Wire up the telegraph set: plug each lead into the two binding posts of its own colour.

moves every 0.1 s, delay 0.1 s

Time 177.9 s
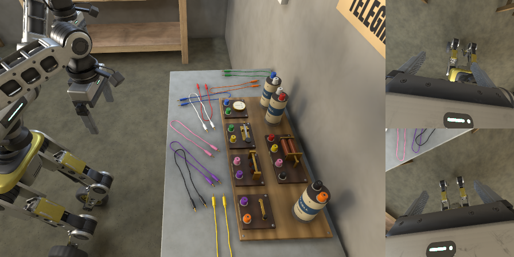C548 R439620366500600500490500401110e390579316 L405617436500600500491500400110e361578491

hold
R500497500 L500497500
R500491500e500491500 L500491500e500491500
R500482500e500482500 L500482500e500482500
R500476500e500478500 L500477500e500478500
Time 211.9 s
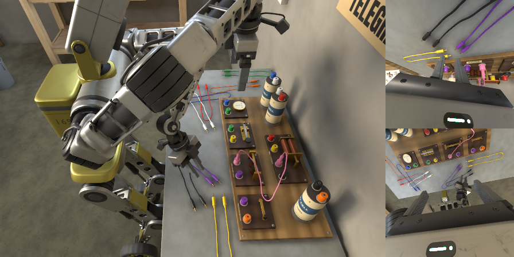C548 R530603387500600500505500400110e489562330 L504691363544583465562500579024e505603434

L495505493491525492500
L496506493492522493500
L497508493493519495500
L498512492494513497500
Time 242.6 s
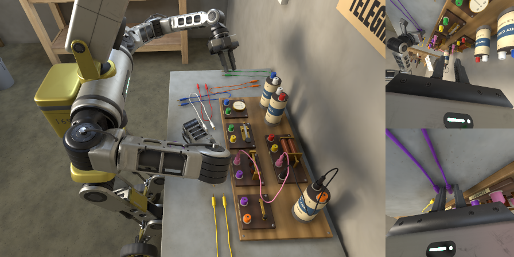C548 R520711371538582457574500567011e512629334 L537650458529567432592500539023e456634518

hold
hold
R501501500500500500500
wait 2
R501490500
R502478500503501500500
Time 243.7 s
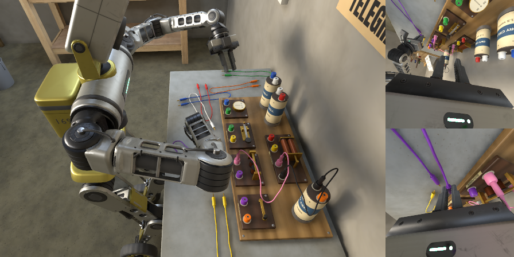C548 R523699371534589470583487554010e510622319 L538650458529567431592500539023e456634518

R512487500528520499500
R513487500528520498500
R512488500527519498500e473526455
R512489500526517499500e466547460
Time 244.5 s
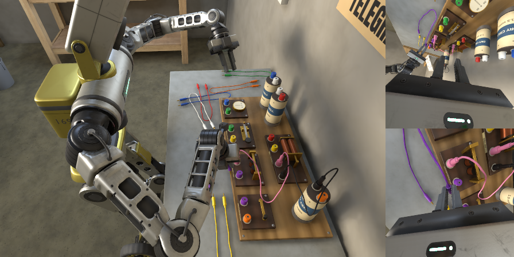C548 R533688371536590525593468481010e486648289 L537650458529567432592500539023e456634518

R512489499523517498500e460549504
R512489500525518498500e459550513
R512490499526519498500e457550521
R512493498526519499500e457546528
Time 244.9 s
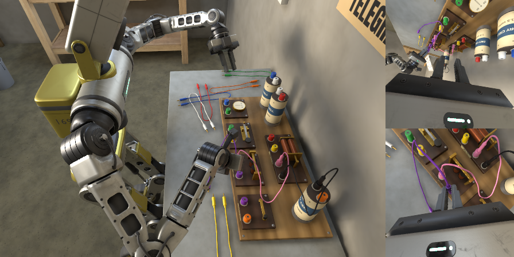C548 R538684371547576545583480448010e468669294 L537650458529567432592500539023e456634518

R510498498523517499500e460537530
R508505498518514499500e465528527
R506513499511508499500e474520523
R503518500504503499500e482514519
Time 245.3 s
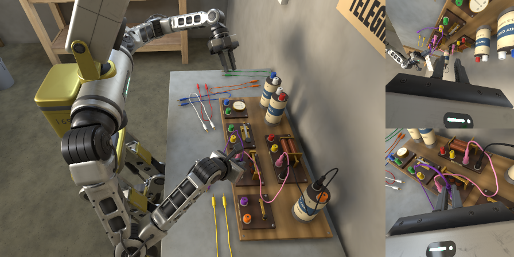C548 R542684370559559555568499427010e453682305 L537650458529567432592500539023e456634518

R501513500501501500500e490507511
hold
hold
hold
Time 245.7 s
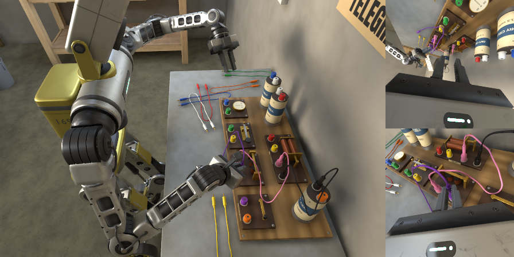C548 R542688370560558555567500426010e450684308 L538650458529567432592500539023e456634518

hold
R500501500e498502504
R500503501e496504508
R499505501e495505509
R500505500e495505509
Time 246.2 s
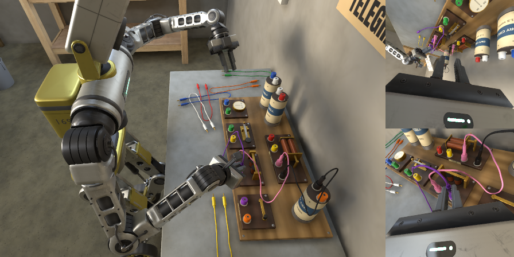C548 R542689370560558555567500426010e449685311 L538650458529567432592500539023e456634518

R500505499e495504509
R500505500e495504509
R500504500e496504509
R500503500e496503509
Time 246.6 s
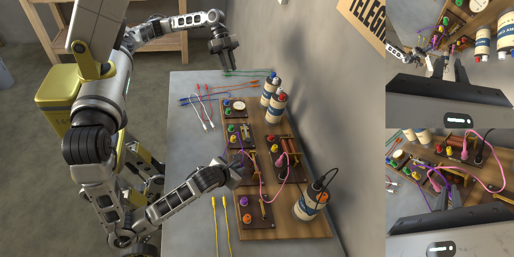C548 R542691370560558555567500426010e447687315 L538650458529567432592500539023e456634518

R500502500
hold
hold
R500505500
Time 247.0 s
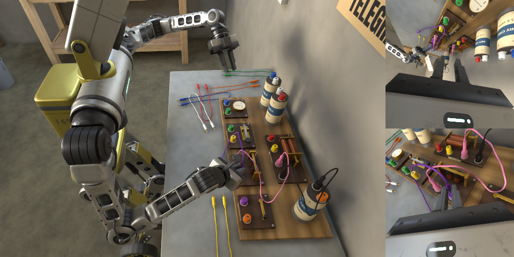C548 R542692370560558555567500426010e447687316 L537650458529567432592500539023e456634518

R500509500
R499511500499500501500
R499512500498500502500
R499514500
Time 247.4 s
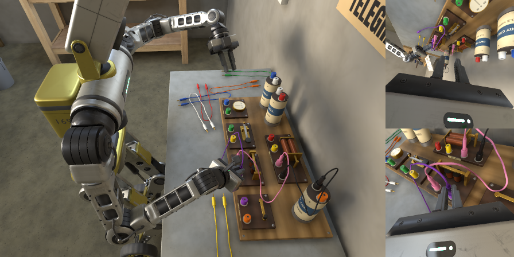C548 R542694370561558555567500426010e446687317 L537650458529567432592500539023e456634518

R498515500498500503500
hold
R498515500
hold
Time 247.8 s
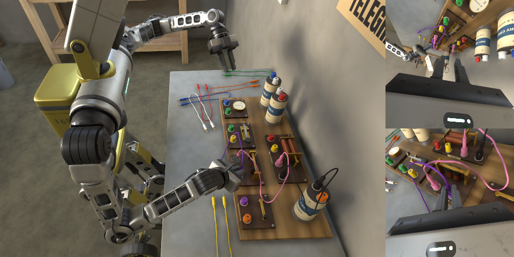C548 R542695370561557555567499426010e445688317 L537650458529567432592500539023e456634518

hold
R499509500498499503500
R500503500499499502500
R500500500
R500498500500500501500
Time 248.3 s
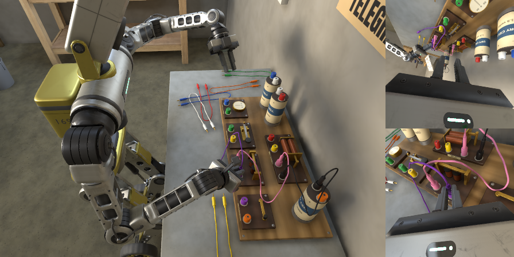C548 R542695370560558555568500426010e445688317 L537650458529567432592500539023e456634518

R500497500
hold
hold
R500500500500500500500
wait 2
